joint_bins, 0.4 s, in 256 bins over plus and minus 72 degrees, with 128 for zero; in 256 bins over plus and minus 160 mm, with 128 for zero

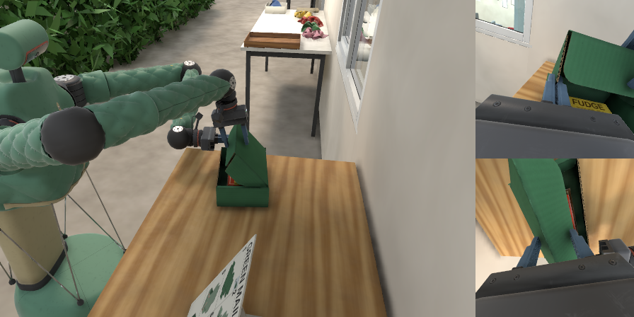R joints 118 33 -108 101 -80 79 -22, 804 -79 176, 22 -2 -98, -97 5 -22, 58. L joints 91 35 -101 124 -4 -92 101, 790 39 123, 100 4 -2, 4 -100 3, 2. Torso joints 462. Base. Camera 865 -1099 753, -5 85 -53, 100 5 0

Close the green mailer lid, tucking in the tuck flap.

127 128 129 125 134 131 126 133 128 128 128 128 128 128 128 1 128 128 128 128
